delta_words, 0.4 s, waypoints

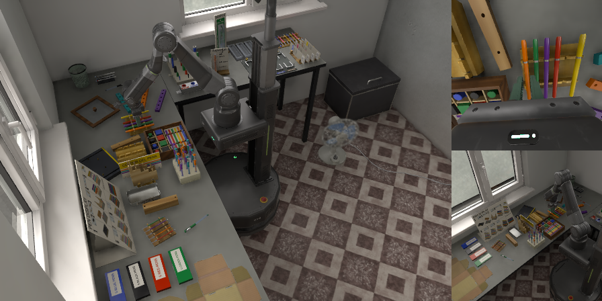R -494 1445 1598, 0 100 0, -37 0 93, 15. Base. Camera 1514, -1 72 69, 100 2 0

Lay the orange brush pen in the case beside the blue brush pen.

R down 33 away 1 tipaway 0 B500500500
